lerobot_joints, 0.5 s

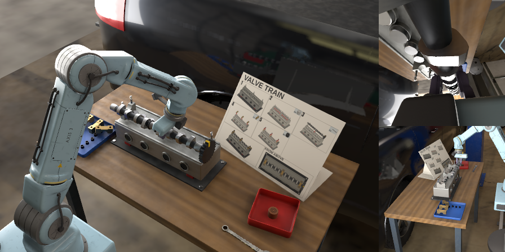R joints 0 25 -18 105 9 71 37, 524 -55 203, 0 31 -95, -100 2 1, 21. Torso joints 493. Base. Camera -224 -666 1030, 63 44 -64, 57 -82 0
{"j1.pos": 0.4, "j2.pos": 25.0, "j3.pos": -18.1, "j4.pos": 104.7, "j5.pos": 9.3, "j6.pos": 71.2, "j7.pos": 37.4, "grip.pos": 30, "t1.pos": 493.1, "forward.pos": 0.0, "left.pos": 0.0, "turn_left.pos": 0.0}

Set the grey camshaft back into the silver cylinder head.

{"j1.pos": 0.1, "j2.pos": 34.9, "j3.pos": -15.9, "j4.pos": 87.9, "j5.pos": 9.0, "j6.pos": 78.7, "j7.pos": 39.8, "grip.pos": 1, "t1.pos": 493.6, "forward.pos": 0.0, "left.pos": -0.1, "turn_left.pos": 0.0}
